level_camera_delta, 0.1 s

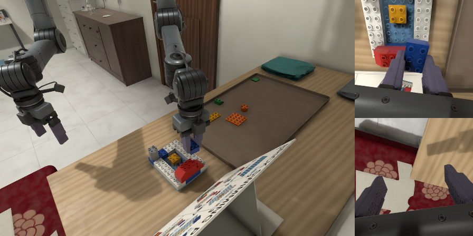R -441 421 494, -1 100 0, 91 1 -41, 94. L 12 453 447, 0 100 0, 86 0 51, 30. Base. Camera 560, -5 61 79, 100 7 0

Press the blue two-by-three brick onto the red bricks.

R500500500500500500500 L490504466500484500491
